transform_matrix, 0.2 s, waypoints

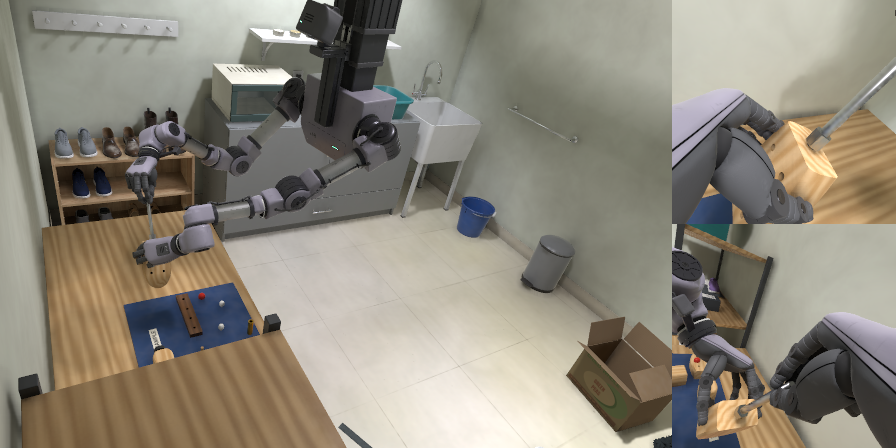R 670 -137 379, 14 49 -86, 75 51 41, 0, tips 14 40 124, 21 54 125, 5 55 125, -11 40 59, -27 38 54. L 694 -52 246, -22 -65 -73, -96 29 2, 73, tips 15 -5 124, 25 -92 128, 5 -93 126, -15 -91 121, -31 -61 109. Base. Camera 1201 1080 1200, -64 -54 -54, -72 67 18
right matrix: -0.642 0.754 0.138 0.670 0.706 0.512 0.489 -0.137 0.298 0.411 -0.861 0.379; gripper: 0.000; thumb: 0.014 0.040 0.124; index: 0.021 0.054 0.125; middle: 0.005 0.055 0.125; ring: -0.011 0.040 0.059; little: -0.027 0.038 0.054
left matrix: -0.202 -0.955 -0.216 0.694 -0.697 0.295 -0.653 -0.052 0.688 0.019 -0.726 0.246; gripper: 0.073; thumb: 0.015 -0.005 0.124; index: 0.025 -0.092 0.128; middle: 0.005 -0.093 0.126; ring: -0.015 -0.091 0.121; little: -0.031 -0.061 0.109
base: 0.000 0.000 0.000

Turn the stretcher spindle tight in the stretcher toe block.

right matrix: -0.263 0.955 0.137 0.671 0.856 0.166 0.490 -0.136 0.445 0.246 -0.861 0.381; thumb: 0.017 0.059 0.115; index: 0.020 0.045 0.122; middle: 0.005 0.045 0.120; ring: -0.011 0.041 0.058; little: -0.027 0.039 0.052
left matrix: -0.203 -0.956 -0.213 0.695 -0.697 0.294 -0.654 -0.052 0.688 0.016 -0.726 0.247; gripper: 0.058; thumb: 0.017 -0.041 0.119; index: 0.024 -0.080 0.130; middle: 0.005 -0.081 0.125; ring: -0.015 -0.088 0.122; little: -0.032 -0.062 0.110
